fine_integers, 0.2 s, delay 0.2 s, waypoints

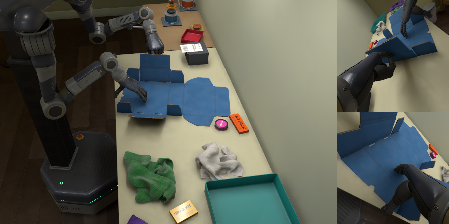R 355 -50 25, -18 -6 -98, 95 26 -19, 96, tips 15 -21 118, 21 114 119, 4 114 120, -13 116 116, -28 113 96. L 437 200 71, 5 -9 -99, -44 89 -11, 0, tips 33 -78 95, 29 -111 121, 6 -40 64, -10 -38 59, -22 -37 54. Base. Camera 652 -1177 1034, -7 72 -69, 99 10 0
35507,-5019,2517,-18292,-24030,2363,9600,1483,-2096,11810,2104,11437,11923,436,11433,12037,-1268,11611,11614,-2820,11291,9609,43722,19968,7109,-7125,30266,-1610,0,3278,-7758,9462,2850,-11065,12115,573,-3981,6410,-966,-3754,5879,-2198,-3746,5444,0,0,0

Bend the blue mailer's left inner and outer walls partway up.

35030,-4999,1393,-17824,-23901,2990,9600,1575,-2170,11788,2115,11409,11906,736,12633,11837,-1274,11604,11601,-2819,11307,9627,43752,23724,9988,-7090,30167,-2213,0,3265,-7816,9524,2837,-11017,12095,570,-3983,6402,-965,-3713,5843,-2183,-3798,5446,27,34,7
